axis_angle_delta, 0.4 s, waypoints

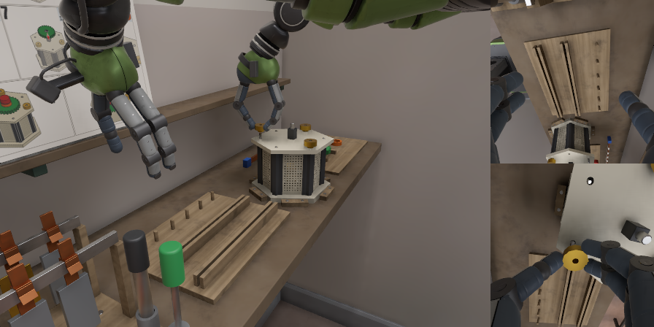R 509 50 157, -5 4 -100, -94 -35 3, 18, tips 0 -17 145, 12 18 146, -12 18 147. L 474 402 202, -3 -21 -98, 99 -14 0, 99, tips 0 59 146, 12 -58 147, -12 -57 147. Base. Camera 102 666 351, 55 -75 -36, -81 -58 -3

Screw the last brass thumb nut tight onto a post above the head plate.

right position: 0.1 0.0 0.1; rotation: -0.25 -0.34 -0.91 0.5; gripper: 0.4; thumb: 0.0 0.8 -0.3; index: 0.0 -0.5 -0.2; middle: 0.0 -0.9 -0.3
left position: 0.0 0.0 0.0; gripper: 10.0; thumb: 0.0 0.0 0.0; index: 0.0 0.0 0.0; middle: 0.0 0.0 0.0
base: 0.0 0.0 0.0
